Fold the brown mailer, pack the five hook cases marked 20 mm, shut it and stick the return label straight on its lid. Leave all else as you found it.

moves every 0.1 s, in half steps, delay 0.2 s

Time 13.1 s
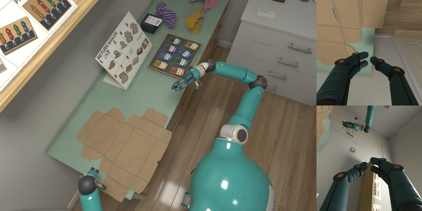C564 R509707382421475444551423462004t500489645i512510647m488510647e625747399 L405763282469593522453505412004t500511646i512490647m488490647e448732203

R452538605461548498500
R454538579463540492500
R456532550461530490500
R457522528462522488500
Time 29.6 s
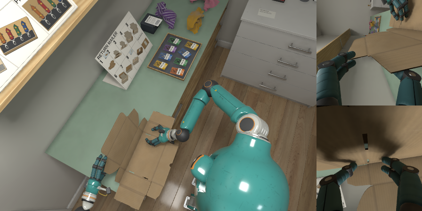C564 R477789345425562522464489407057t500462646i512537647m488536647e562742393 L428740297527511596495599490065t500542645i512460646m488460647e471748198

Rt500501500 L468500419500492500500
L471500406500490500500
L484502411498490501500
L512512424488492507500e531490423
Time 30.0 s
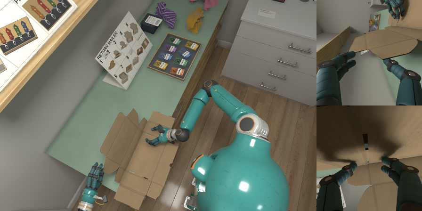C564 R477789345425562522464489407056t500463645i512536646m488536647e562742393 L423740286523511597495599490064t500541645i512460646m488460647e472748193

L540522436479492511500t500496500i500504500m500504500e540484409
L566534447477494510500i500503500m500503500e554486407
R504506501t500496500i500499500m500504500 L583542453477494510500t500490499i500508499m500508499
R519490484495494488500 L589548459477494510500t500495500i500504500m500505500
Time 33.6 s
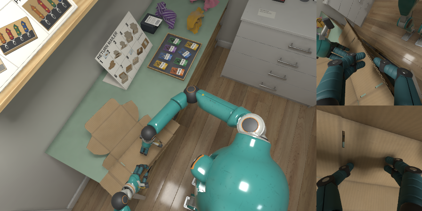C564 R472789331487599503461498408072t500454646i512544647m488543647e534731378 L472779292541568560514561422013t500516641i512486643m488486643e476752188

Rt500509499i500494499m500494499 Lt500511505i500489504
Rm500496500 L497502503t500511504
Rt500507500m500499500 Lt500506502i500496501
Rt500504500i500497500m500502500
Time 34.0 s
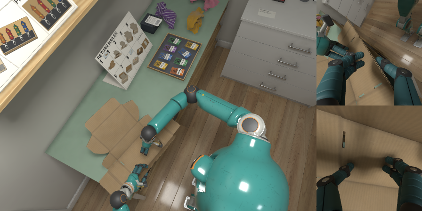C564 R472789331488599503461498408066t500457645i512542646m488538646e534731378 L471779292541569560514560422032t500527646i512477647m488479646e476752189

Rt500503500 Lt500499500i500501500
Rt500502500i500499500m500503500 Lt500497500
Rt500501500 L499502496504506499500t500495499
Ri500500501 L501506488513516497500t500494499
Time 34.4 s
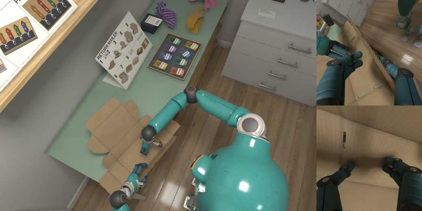C564 R472789331488599503461498408067t500457645i512542646m488539646e534731378 L471779292541569560514560422036t500530647i512477647m488477647e476752189

Rm500502500 L505512481522524495500t500494498
Rt500501501 L506514479524528496500t500495498
L505514481525522498500t500495498i500502499m500502499
L505516483529508501500t500493498i500505499m500505499
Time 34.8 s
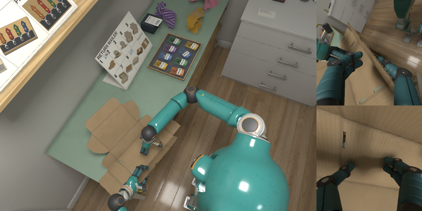C564 R472789331488599503461498408068t500456645i512541646m488541646e534731378 L473781289551560562504570429030t500524646i512477647m488477647e479756188

Ri500501500 L505522481532498502500t500489497i500509498m500509498
L507522483534494505500t500483494i500514496m500513496
Rt500501500 L506522485534492505500t500485494i500512496m500512496
L505524487534492505500t500487494i500511496m500511496
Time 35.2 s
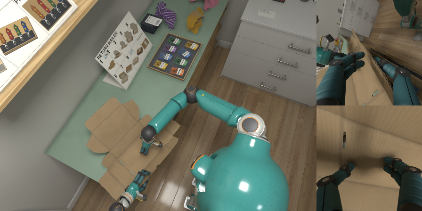C564 R472789331488599503461498408068t500456645i512541646m488542646e534731378 L474784285551545573502584446010t500513642i512486645m488486645e488763182

L501528488533494507500t500494497i500507497m500503499
R502510499498500501500m500501500 L501528488533494509500i500508497
R504506501495500503500 L501526490527494507500t500494497i500510496m500502499
R504504501495500503500 Lt500492496i500510496m500505498
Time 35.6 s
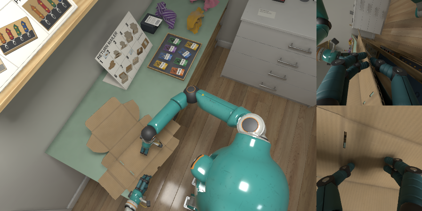C564 R472789330487599503461498408068t500457645i512542646m488542646e534731378 L475789283545527585500595470001t500508641i512488644m488493642e501772179

R502504501495500503500t500498500 L507504498502496501500t500494497i500507497m500504498
R502504499 L523502498500492500500t500495499i500507498m500505499
R504504499 L538502498500486500500t500494499i500508498m500505499
R506504500t500498501 L542502499500484500500t500492497i500509497m500507498
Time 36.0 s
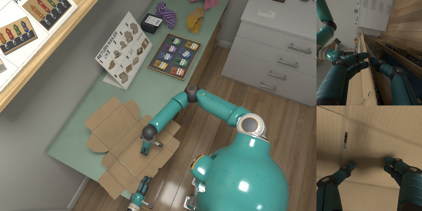C564 R472789330486599501462495408069t500457645i512543646m488542646e535731379 L477791282541523589500597475000t500508641i512489644m488493642e506775178

R506504500t500499501 L541502501500484500500t500489495i500511496m500509497
L541502501500482500500t500488494i500512495m500510496
R504504499 L543502503500482500500i500511495
R506506500 L542502505500482500500t500486493i500513495m500511495
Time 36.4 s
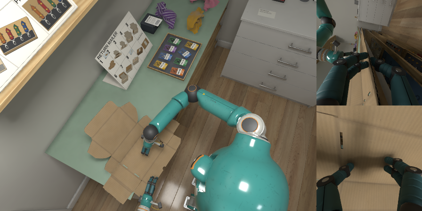C564 R473789330486599501462495408070t500455645i512543646m488542646e536731380 L486791282529523593503597475000t500508642i512490644m488494643e518776171

L532500502500486500500e536496481
Rt500501500 L516500502m500512495
R500492500
R500468500 L500502500
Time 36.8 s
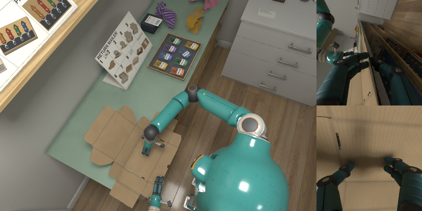C564 R474789330486599501462495408070t500456646i512543646m488542646e536731380 L492791283519523595505597476000t500508642i512491644m488494643e526776168

R497456503500502500500t500493500i500508500m500508500
R490476506502504499500t500484500i500516500m500516500
R486502505505506497500t500484500i500516500m500517500
R489516503505508495500t500489500i500511500m500511500
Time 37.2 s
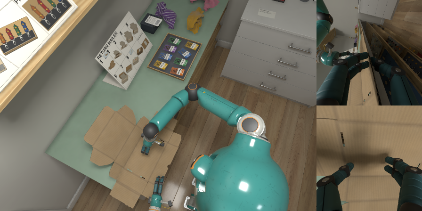C564 R474783330486599501461496408077t500452646i512546646m488546647e536728381 L492791283519523595505597476000t500508642i512491644m488494643e526776167

R493526502505506497500 L500496500497500503500t500491496i500507497m500507497
R498538501 L504488501491502510500t500499500i500501500m500501500
R500542500 L507480504486502515500t500501500i500499500m500499500
R502532501e501508498 L507478504486502515500t500502500i500498500m500497500
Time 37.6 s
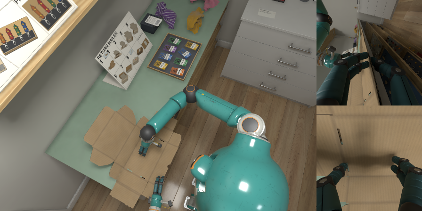C564 R471787331488599505457500410104t500439646i512560647m488560647e533729378 L492790283519524595504597474000t500508643i512490645m488494643e526776167

R502524501 L507478504486502515500t500502499i500497499m500495500
Rt500501500 L505480503486502515500t500507500i500493500m500490501
L503482503488502513500t500520501i500483501m500481502
L499490502t500526501i500482502m500479503
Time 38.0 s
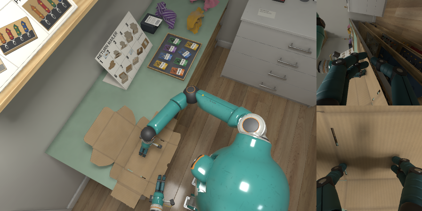C564 R471790331488599505457499410105t500437645i512559646m488560647e533730377 L494786283517537591492593464006t500512643i512487645m488491643e519771164

Ri500502501 Lt500517501m500484502
Rt500502501 Lt500506501m500491501
Rt500503501 Lt500499501i500497500
Li500498500m500498500
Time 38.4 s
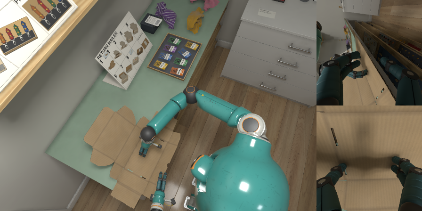C564 R471790331488599504457499410106t500437645i512560646m488560647e533730377 L494784283516541590488591460049t500536645i512469647m488470646e516769164

hold
Rt500503501i500502501
Ri500503501 L497498503
hold
Rt500504501 L498500501
hold
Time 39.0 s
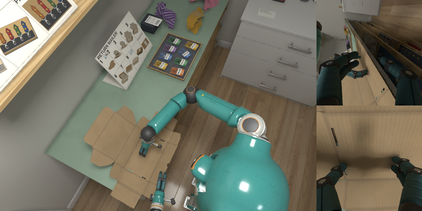C564 R471790331488599504457499410105t500438645i512560647m488560647e533730378 L494784284516541590488591461049t500534646i512467647m488468646e516769164

L496498501498502499500
L488482507491504494500
L478464513483504487500
L469456517479504486500
L466458520477504486500i500502500m500501500
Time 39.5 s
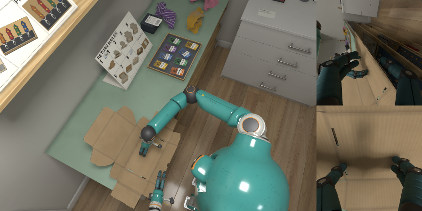C564 R471790331488599504457499410105t500438645i512560647m488560647e533730378 L492780285520546587491589455050t500534646i512467647m488468646e508767166

L459466522477504484500t500496499i500503500m500502500
L455474523477504484500t500491498i500506499m500505499
L450484524477504484500t500483496i500510498m500510498
L448492526477504484500t500481495i500511497m500512497
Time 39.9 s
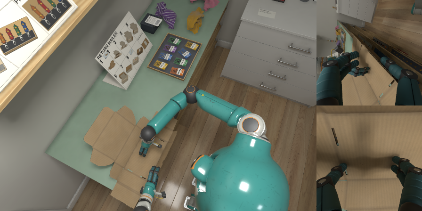C564 R471790331488599504457499410105t500438645i512560647m488560647e533730378 L486774288527556578498581442049t500535646i512469647m488469646e495763173

L447500527477506486500t500478494i500514497m500514497
L448510526479506486500i500511498m500511498
L450522524479506484500t500490498
L455530521481506485500t500511505i500493503m500493503
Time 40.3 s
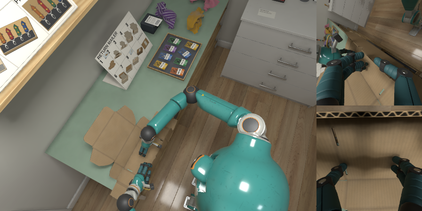C564 R471790331488599505456499410105t500438645i512561647m488560647e533730378 L476773293537565566504570428016t500516641i512483644m488483643e481757186

L471522515488504491500t500516507m500491504
Rt500504502 Lt500518506
Lt500514504i500496501
Lt500511503
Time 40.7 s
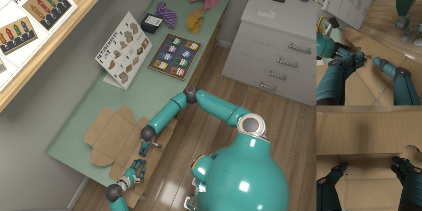C564 R471789331488599505456499410105t500439645i512561647m488560647e533730378 L469777297546568557508561421026t500522645i512479646m488479646e474753198

R502524499501500498500t500503501 L496508499
Lt500507501
Ri500502500 Lt500506501
Rt500503500 L495506495t500508500i500497500m500496500
